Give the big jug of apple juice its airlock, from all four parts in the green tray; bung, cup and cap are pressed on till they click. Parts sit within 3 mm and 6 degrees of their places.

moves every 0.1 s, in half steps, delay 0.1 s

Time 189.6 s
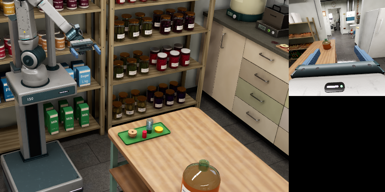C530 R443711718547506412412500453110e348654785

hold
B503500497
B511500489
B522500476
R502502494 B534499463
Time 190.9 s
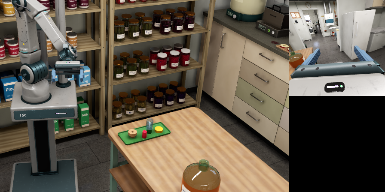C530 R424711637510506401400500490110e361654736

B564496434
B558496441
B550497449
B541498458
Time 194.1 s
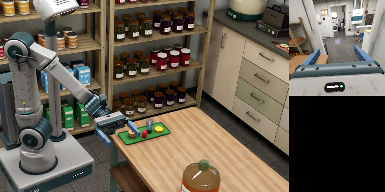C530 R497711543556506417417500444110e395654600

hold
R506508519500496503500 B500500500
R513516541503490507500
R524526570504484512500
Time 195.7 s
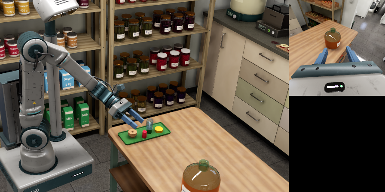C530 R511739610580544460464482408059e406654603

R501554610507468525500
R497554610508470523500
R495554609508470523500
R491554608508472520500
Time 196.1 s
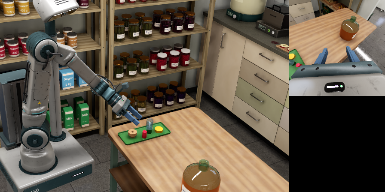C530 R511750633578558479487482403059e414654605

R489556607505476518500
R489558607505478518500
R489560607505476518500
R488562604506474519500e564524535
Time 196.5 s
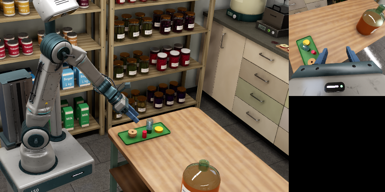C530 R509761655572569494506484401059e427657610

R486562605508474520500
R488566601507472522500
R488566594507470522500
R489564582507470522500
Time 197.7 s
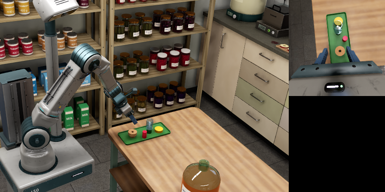C530 R504786689546586523545500411059e454671621

R502520497
R507542493
R510566490
R511572488
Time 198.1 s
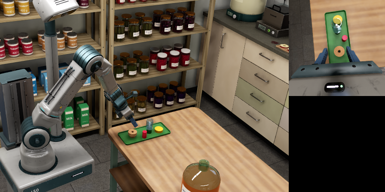C530 R505792688546586523545500411059e456673622

R506564492
R502546497
R501524498
R500510500
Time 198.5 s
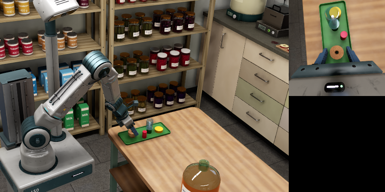C530 R506803687546586523546500411059e464680625

R500502500
hold
hold
R498498499500500500473
hold
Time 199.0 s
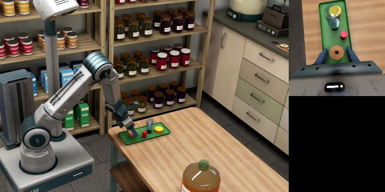C530 R506804687546586523546500411059e465681626

R500500500
hold
hold
hold
R501482498500504500500
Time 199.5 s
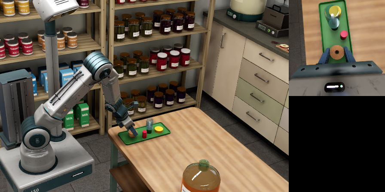C530 R506804687546586523546500411044e465681626

R505462493500508500500
R517440473500518500500
R531432448500528500500
R548430428500530500500
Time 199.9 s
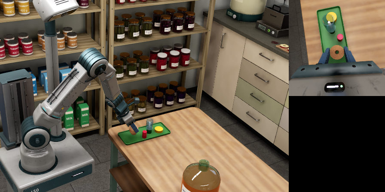C530 R509796684548586519538500407044e460677624

R556436417500526500500
R559442412500522500500
R561448409500520500500
R562452407500518500500
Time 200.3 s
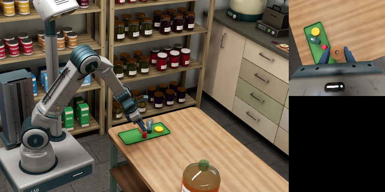C530 R520783667550586511520500402044e454669614

R564456405500516500500
R564458405500514500500
R564458405498514499500
R564460405498514499500
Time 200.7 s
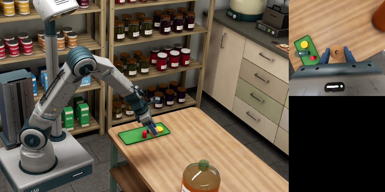C530 R533774648551586505510500400044e451667603

R564462405500512500500
R565462404501512498500
R565464404501514498500
R564464405500514500500
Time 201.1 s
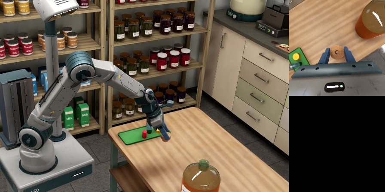C530 R546766629552586500500500400044e452667593

R564464405500514500500
R563464403500516500500
R563466403498518499500
R564468401498518499500
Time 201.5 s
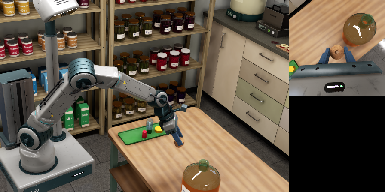C530 R559759609551586495490500401044e455670584

R566470402500520497500
R562472404501524498500
R556476412500526500500
R542484432500522500500
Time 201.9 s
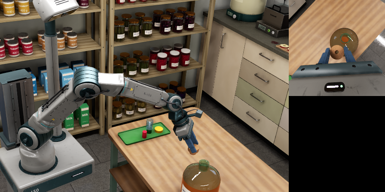C530 R573753588549586486472500404044e462677577

R528494456498518499500
R512498479498510499500
hold
hold
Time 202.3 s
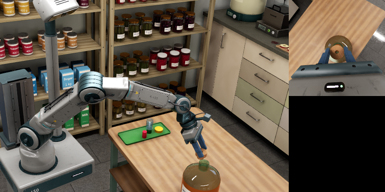C530 R577752582548586481465500406044e465680577

hold
R509498494
R521500488
R524512487
R516522491
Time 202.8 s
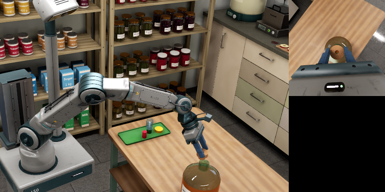C530 R579752581548586482465500406044e466681576

R507526497
R501522498
R500516500
R500508500500500500510
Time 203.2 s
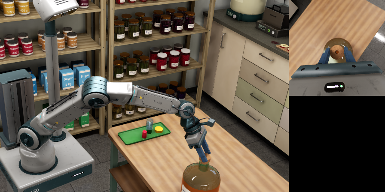C530 R581756580548586481465500406044e469684576

hold
hold
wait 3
R500486500
R500476500
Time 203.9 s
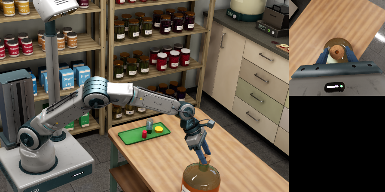C530 R581757580548586481465499406054e469684576

R500478500
R500490500
hold
hold
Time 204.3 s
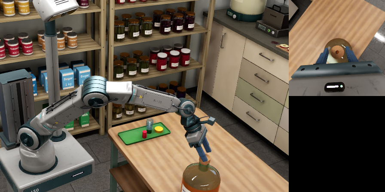C530 R581754580548586481465500406054e469683576

R498500499500500500473
hold
hold
R500498500
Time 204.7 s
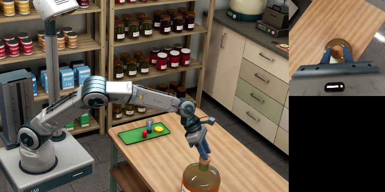C530 R581754580548586481465500406026e469683576

R500500500
R500512500
R500524500
R501534498502500501500
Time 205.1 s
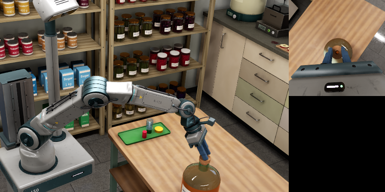C530 R581755580548586481465499406027e469683576

R500546500502500504500
R502554497503502507500
R502560497
R502562497501500508500
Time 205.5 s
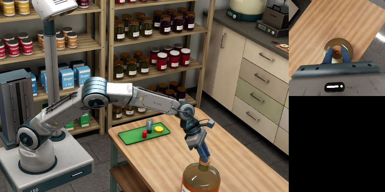C530 R581758580548586482464500407027e470684576

hold
hold
R502518497502500504500
R501488498502498501500
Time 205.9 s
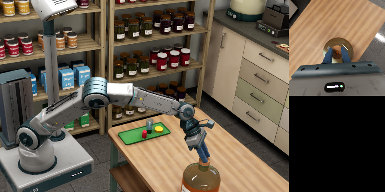C530 R581758580549585481465499406027e470685576

R499474504503494500500
R492470519501486498500
R477482550501478498500
R467492579501474498500
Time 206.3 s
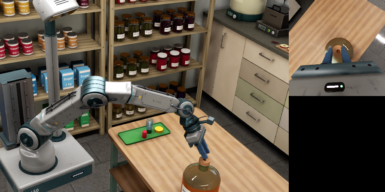C530 R580754582550585485471500404027e468683575

R457500600501476498500
R454506607498480499500
R453514609498482499500
R453516609500484500524
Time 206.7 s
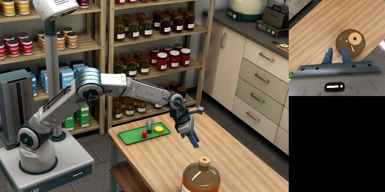C530 R572754602552585492486500401027e463677579

R450518607500486500500
R453520606500488500500
R453520606500488500500
R453520606502490501500
